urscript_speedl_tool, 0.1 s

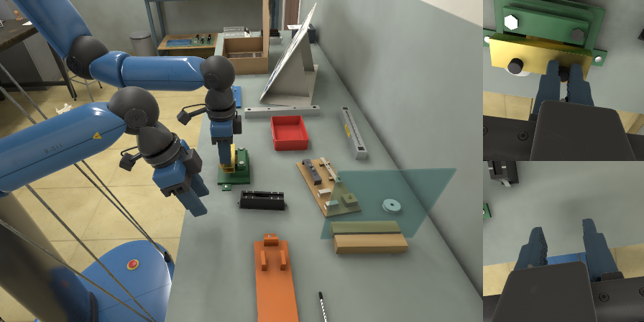R -101 433 404, 34 94 0, 1 0 -100, 41. L -59 470 590, 0 100 0, 1 0 -100, 12. Base. Camera 538, -2 64 77, 100 4 0

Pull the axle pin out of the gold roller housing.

speedl(in_tool([0.000, 0.000, 0.000, 0.00, 0.00, 0.00]), a=5) # right
rq_move(143) # right
speedl(in_tool([-0.001, -0.001, -0.093, -0.03, 0.06, 0.00]), a=5) # left
rq_move(255) # left
set_base([0.000, 0.000, 0.00])
